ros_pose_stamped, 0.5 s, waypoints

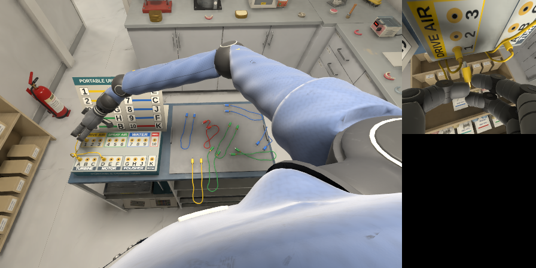R 792 285 136, 11 78 -61, -88 37 31, 0, tips 0 -10 159, 15 12 160, -15 5 160. Base. Head -25 58. Camera 121 -33 899, 47 -22 -85, -43 -90 0
pose: {position: {x: 0.7921, y: 0.2851, z: 0.1362}, orientation: {x: -0.441, y: 0.782, z: 0.350, w: 0.268}}
gripper: {position: 0.0000}
thumb: {thumb_x: 0.0000, thumb_y: -0.0103, thumb_z: 0.1592}
index: {index_x: 0.0152, index_y: 0.0123, index_z: 0.1601}
middle: {middle_x: -0.0152, middle_y: 0.0051, middle_z: 0.1604}
base: {forward: 0.0000, left: 0.0000, turn_left: 0.000}
head: {pan: -0.441, tilt: 1.017}

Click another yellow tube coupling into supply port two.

pose: {position: {x: 0.7912, y: 0.2823, z: 0.1085}, orientation: {x: -0.435, y: 0.777, z: 0.359, w: 0.280}}
gripper: {position: 0.0006}
thumb: {thumb_x: 0.0000, thumb_y: -0.0072, thumb_z: 0.1576}
index: {index_x: 0.0152, index_y: 0.0106, index_z: 0.1594}
middle: {middle_x: -0.0152, middle_y: 0.0016, middle_z: 0.1584}
base: {forward: 0.0000, left: -0.0001, turn_left: 0.000}
head: {pan: -0.439, tilt: 1.017}
